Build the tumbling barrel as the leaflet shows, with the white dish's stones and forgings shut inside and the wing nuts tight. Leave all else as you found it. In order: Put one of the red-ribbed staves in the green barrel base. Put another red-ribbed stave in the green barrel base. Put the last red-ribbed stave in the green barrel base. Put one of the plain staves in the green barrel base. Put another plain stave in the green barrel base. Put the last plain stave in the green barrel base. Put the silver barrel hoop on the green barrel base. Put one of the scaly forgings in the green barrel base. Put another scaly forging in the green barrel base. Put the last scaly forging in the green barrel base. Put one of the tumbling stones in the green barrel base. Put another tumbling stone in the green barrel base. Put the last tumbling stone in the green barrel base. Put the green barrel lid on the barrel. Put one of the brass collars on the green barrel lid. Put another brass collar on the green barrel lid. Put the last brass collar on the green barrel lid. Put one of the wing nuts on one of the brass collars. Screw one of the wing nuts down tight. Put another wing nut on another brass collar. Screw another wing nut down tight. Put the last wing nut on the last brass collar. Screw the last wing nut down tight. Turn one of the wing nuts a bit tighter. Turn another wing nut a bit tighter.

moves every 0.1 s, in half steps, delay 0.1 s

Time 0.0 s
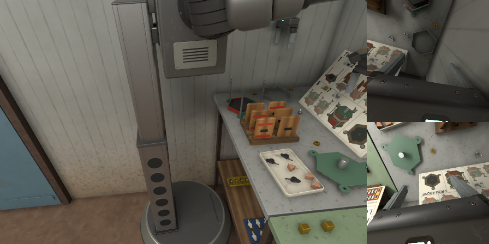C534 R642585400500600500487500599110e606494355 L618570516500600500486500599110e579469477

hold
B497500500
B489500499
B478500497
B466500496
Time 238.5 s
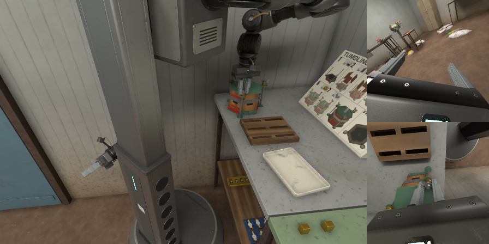C534 R561605461500600500401500483021e608511435 L382664400431514429451563560110e431590463

R501500502500532500500
R503500501
hold
hold
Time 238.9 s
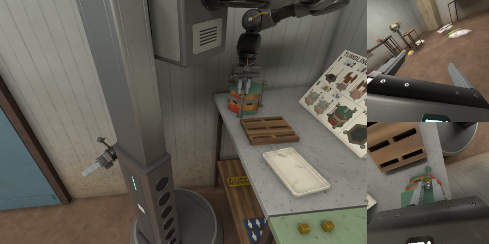C534 R560605462500600500400500503022e608510435 L381664400431514429451563560110e431590463

hold
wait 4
R504500500499516498500
R504500500499526498500
R504500500500530500505e500496500
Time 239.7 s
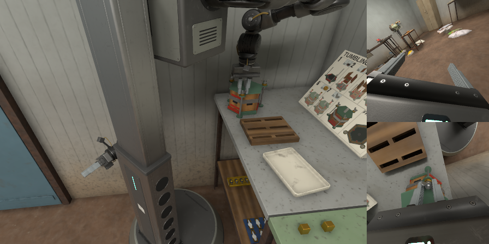C534 R560605462500600500400500505022e608510435 L381664400431514429451563560110e431590463

R504500500500526500500
hold
hold
hold
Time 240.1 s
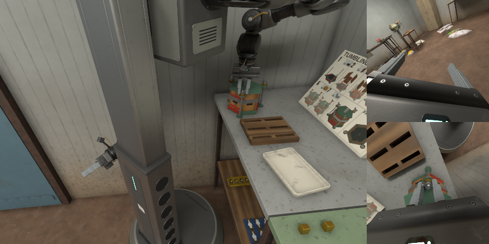C534 R560605462500600500402500517023e608510435 L381664400431514429451563560110e431590463

hold
hold
R504500500499518498500
R504500500499528498500
R504500500500530500500
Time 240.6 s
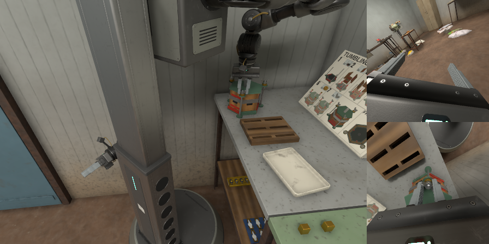C534 R560605462500600500403500525024e608510435 L381664400431514429451563560110e431590463

R504500500500526500505
R505500497499520498500
hold
hold
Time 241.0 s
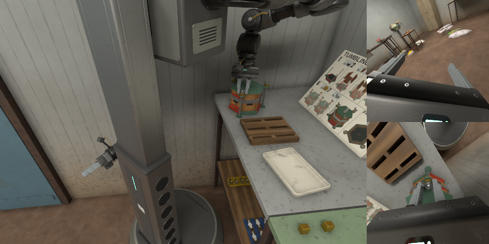C534 R560605462500600500406500534023e608511435 L381664401431514429451563560110e431590463

R504500495500504500505
R503500496500502500505
hold
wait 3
R503500496500502500514
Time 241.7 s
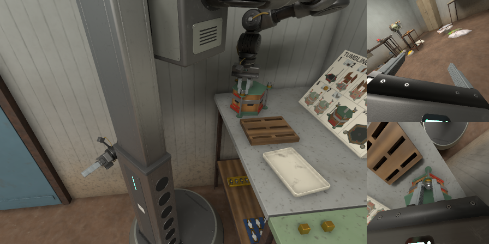C534 R561605462500600500406500535022e608511435 L381664401431514429451563560110e431590463

hold
hold
hold
hold
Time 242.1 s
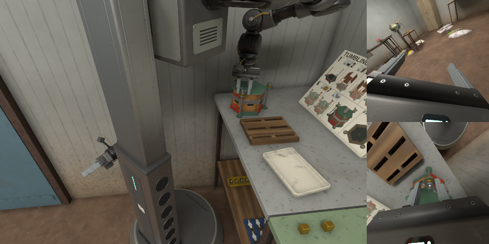C534 R561605462500600500407500536036e609511434 L382664400431514429451563560110e431590463

hold
R500488500
R500472500500498500500
R502454504500490500500
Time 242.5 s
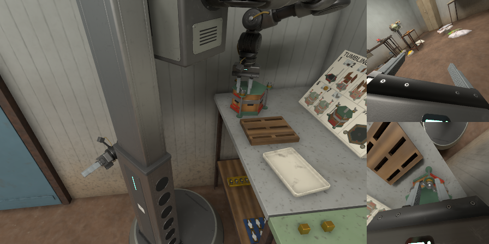C534 R561604462500600500407500536036e609510434 L382664400431514429451563560110e431590463

R506444506500478500492
R509448513499456498500
R513460520499436498500
R516476525498420501500e498466505
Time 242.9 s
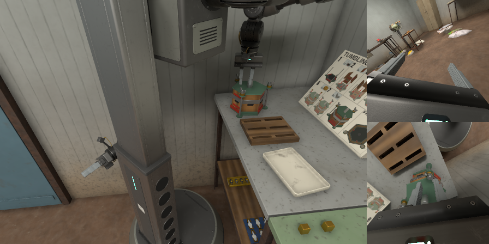C534 R563593464501600500400501508028e609500435 L381664400431514429451563560110e431590463

R520488528498408501500e497472504
R518494529500404500500e495480507
R516496530500402500500e493484508
R513498529500402500500e492484511
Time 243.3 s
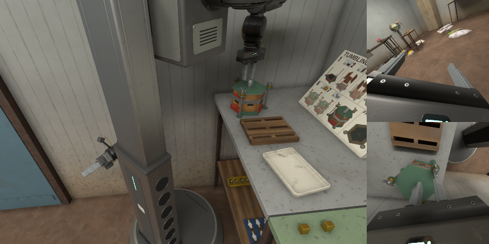C534 R566591470500600500416500445028e609495436 L382664400431514429451563560110e431590463

R512498530500402500500e492484514
R510498531500400500500e488484516
R509498529500400500500e488484516
R507500530500402500500e488484516
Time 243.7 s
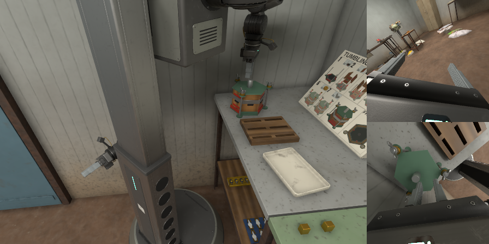C534 R568591475500600499463499407028e607493438 L381664400431514429451563560110e431590463

R507502530502402499500e486484517
R505504529502402499500e483486518
R503508530500400500500e480488522
R501512531500404500500e480492522
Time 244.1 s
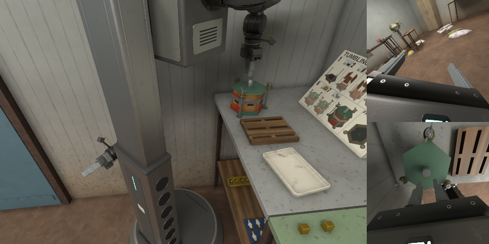C534 R570592482500600500539500408028e603489443 L382664400431514429451563560110e431590463

R497514536500408500500e476494527
R490516549500420500500e465500537
R483516561500438500500e454506545
R476518570500460500500e449514548
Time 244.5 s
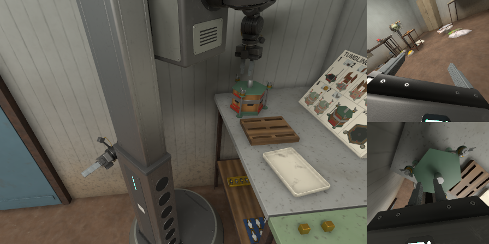C534 R569594490500600500580500439028e598489448 L382664400431514429451563560110e431590463

R474520566500478500500e449518544
R478516548
R485512531502498499500
R494506515
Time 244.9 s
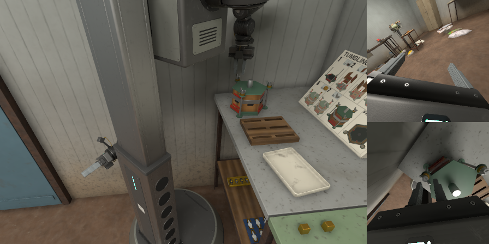C534 R564598502500600499588499452028e587493458 L381664401431514429451563560110e431590463

hold
R499500498
hold
hold
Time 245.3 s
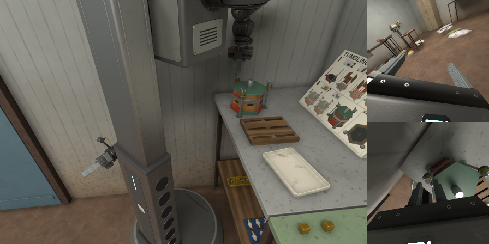C534 R563599503500600500587500452028e586493458 L382664400431514429451563560110e431590463

R501504502501500502496
R503510501
R504520498
R502526499
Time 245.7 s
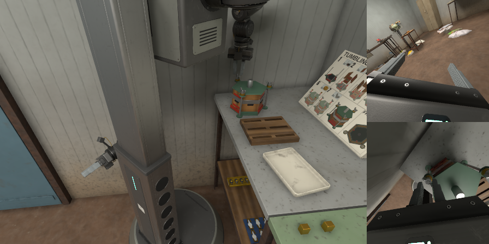C534 R564601503500600500588501452024e587495458 L382664400431514429451563560110e431590463

R500528500
R498522501500502500496
R497512499500506500500
R500504500500512500496
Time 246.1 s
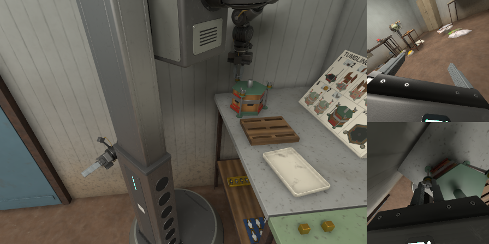C534 R563605503500600500587500450020e586499459 L381664400431514429451563560110e431590463

R502500499500518500500
R500500500500526500496
R500500500500546500500
R500500500500568500500
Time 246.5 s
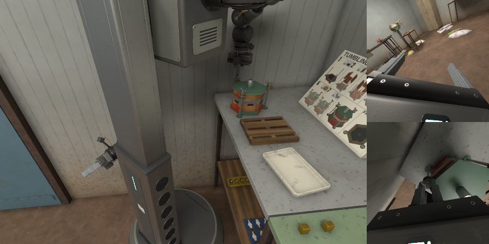C534 R564605503500600500575500434017e587500458 L381664400431514429451563560110e431590463

R500500500500586500500
R500500500500598500500e507522492
R500500500500604500500
R500500500500606500500
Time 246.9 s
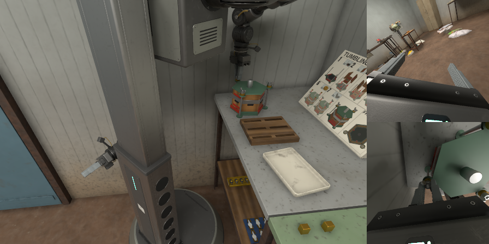C534 R564605503500600500519500402017e588505456 L381664400431514429451563560110e431590463

R500500500500606500500
R500500500500608500500
R500500500500608500500
R500500500500606500500e504520491
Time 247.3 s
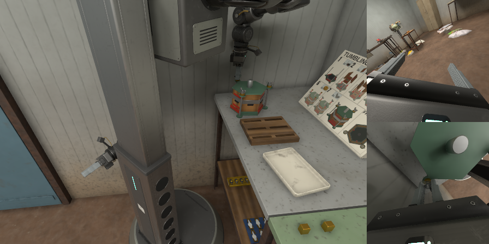C534 R564605503500600500447500415017e590512454 L382664400431514429451563560110e431590463

R500500500501594502500e501502502
R500500500501582502500
R500500500500566500500
R500500500500552500500e500502500
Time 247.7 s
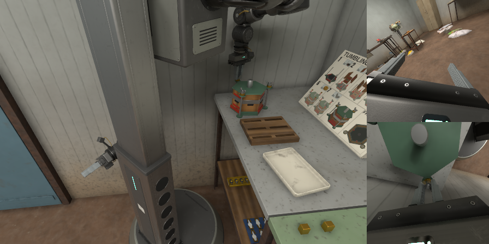C534 R564605503500600500410500457017e590513454 L382664400431514429451563560110e431590463

R500500500500530500500
R500500500500514500500
hold
hold
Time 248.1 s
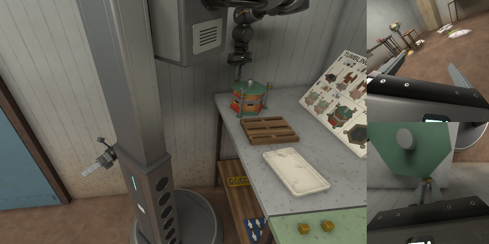C534 R564605503500600500405500469017e590512454 L382664400431514429451563560110e431590463

R500500500500528500500
R500500500500558500500e500496500
R500500500500580500500
R500500500500588500500e501508497
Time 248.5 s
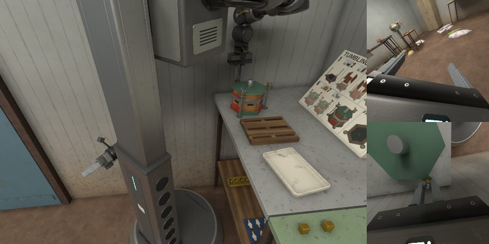C534 R564605503500600500400500501017e590513454 L381664400431514429451563560110e431590463

R500500500500586500500
R500500500500580500500
R500500500500568500496
R497500499501556502500
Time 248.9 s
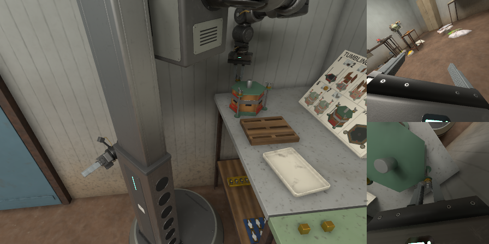C534 R564605503500600500414500551021e590516453 L382664401431514429451563560110e431590463

R497500499500534500500
hold
hold
hold
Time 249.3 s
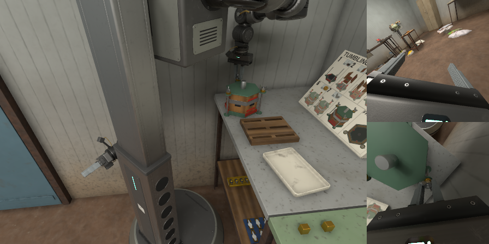C534 R564605503501600500422500563019e590517453 L382664400431514429451563560110e431590463

hold
hold
R496500502501502502517
hold
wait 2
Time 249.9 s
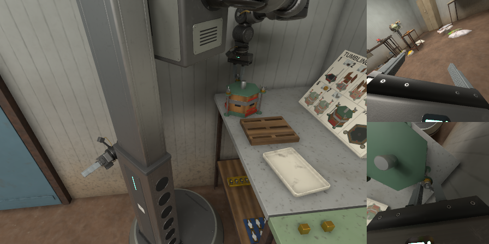C534 R564605503500600500422500563033e590517452 L382664400431514429451563560110e431590463

hold
hold
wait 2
R499486498e500476509
R499470498500498500500e505458509
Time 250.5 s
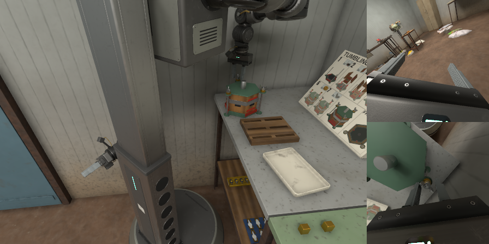C534 R564605503500600500423499563036e590516453 L382664400431514429451563560110e431590463

R504452498500488500500e511446503
R505446493500474500492e513436502
R510448485500454500500e517430498
R512460480500434500500e515428494
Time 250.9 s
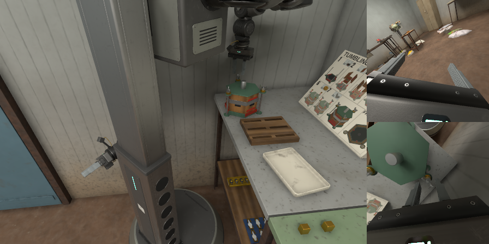C534 R564596502500600501415500553028e593503453 L381664400431514429451563560110e431590463

R516478475500416500500e515440490
R520488473500404500500
R519496472498400501500
R519496472498400501500
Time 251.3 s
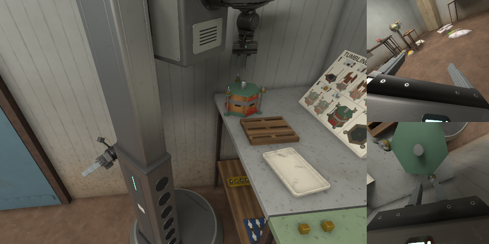C534 R567591497500600501400500495028e596493450 L381664400431514429451563560110e431590463

R519496472500400500500
R519498472500398500500
R517498473500398500500
R519498472500398500500
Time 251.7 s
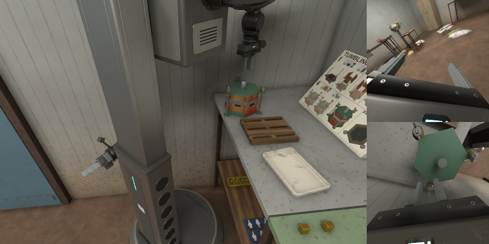C534 R571591491500600500428500431028e599489447 L382664400431514429451563560110e431590463

R519500472502400499500
R519502472500398500500
R517506473500400500500e508476486
R517506473500398500500
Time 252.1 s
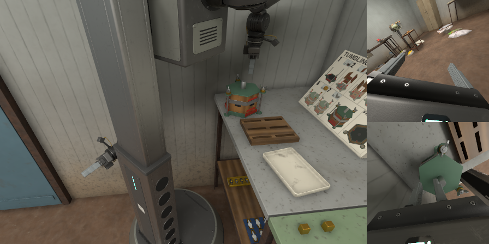C534 R575591485500600500491500400028e602484443 L382664400431514429451563560110e431590463

R519508472500398500500
R519508472500398500500e522510477
R519510472500400500500e528520471
R518512470500398500500e528522469
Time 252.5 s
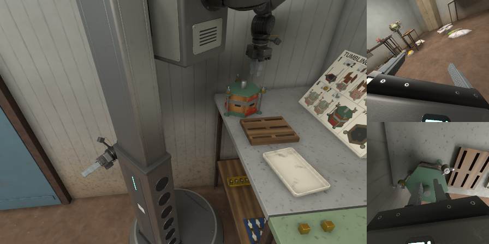C534 R578593481500600500551500414028e604483441 L381664400431514429451563560110e431590463

R519510472500398500500e521512475
R517510473500398500500e523516471
R517508473500400500500e527522465
R517510473500402500500e522518470
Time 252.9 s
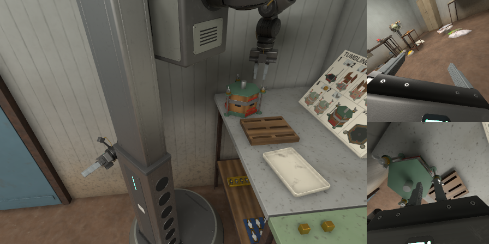C534 R582595474500600500598500478028e610488433 L382664400431514429451563560110e431590463

R516514475500414500500e515510478
R515514478500426500500e515518478
R508512486500450500500e513520482
R505510493500468500500
